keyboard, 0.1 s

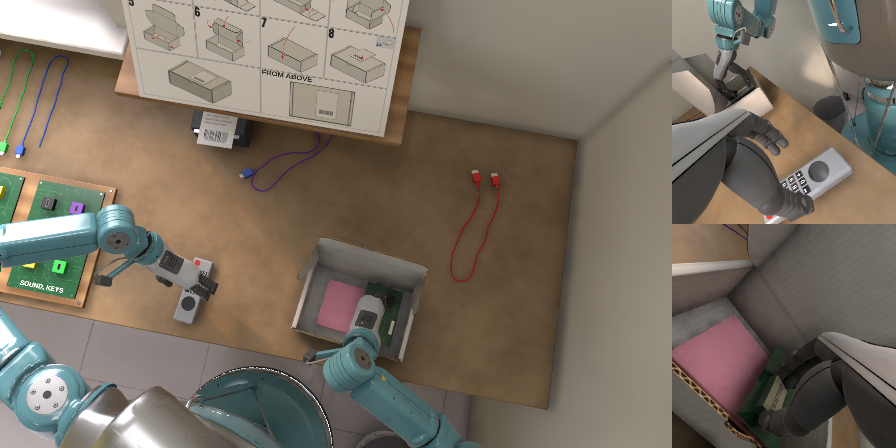R 75 1235 79, 19 98 -5, 27 0 96, 40, tips 15 15 124, 21 71 126, 4 70 125. L -304 1219 141, -6 98 -20, -96 0 29, 66, tips 15 -7 124, 21 -88 125, 4 -88 125. Base. Camera 1286, 0 98 22, 100 0 0

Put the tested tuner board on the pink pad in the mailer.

R> d1 f3 x15 L> x1
